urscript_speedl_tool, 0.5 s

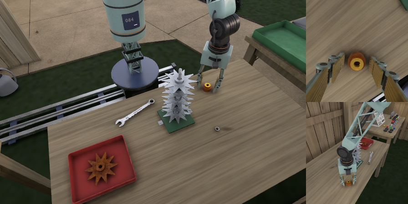R 266 713 665, 0 100 0, -92 0 39, 68. Camera 741, -3 79 62, 100 4 0

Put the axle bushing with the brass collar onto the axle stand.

speedl(in_tool([0.000, -0.001, 0.000, 0.00, 0.00, 0.00]), a=5)
rq_move(206)
